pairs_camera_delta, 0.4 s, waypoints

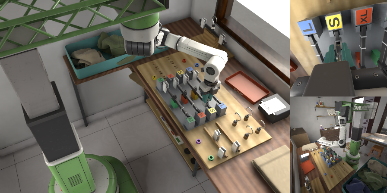R 320 12 1458, 2 67 75, -89 34 -29, 18. Base. Camera 1223, -2 -66 -75

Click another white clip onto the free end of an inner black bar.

position x=+1 y=+13 z=+15 rotation rx=+0.1 ry=+0.0 rz=-0.2 grip=-18 | base forward=+0 left=+0 turn_left=+0.0
